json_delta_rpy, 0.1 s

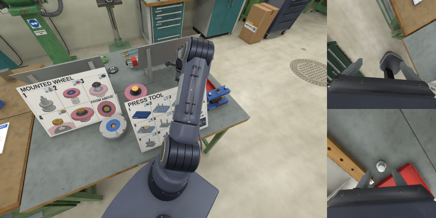R 354 -657 78, 0 0 -100, 43 -90 0, 60. L 360 479 327, 0 0 -100, 42 -91 0, 110. Base. Head -52 55. Camera 17 -58 739, 36 -45 -82, -78 -62 0

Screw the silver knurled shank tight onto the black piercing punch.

{"right": {"position": {"x": -0.5, "y": -0.3, "z": -4.9}}}
